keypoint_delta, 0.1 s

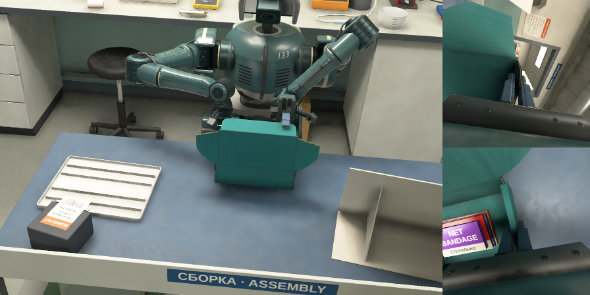R 25 962 1331, -2 98 -20, -99 0 11, 9. L 205 796 1235, -11 -14 -98, 1 -99 14, 8. Base. Camera 1013, 2 57 82, 100 -3 0

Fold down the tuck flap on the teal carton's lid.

R500501500490501503508501501 L499501499503487501503510497
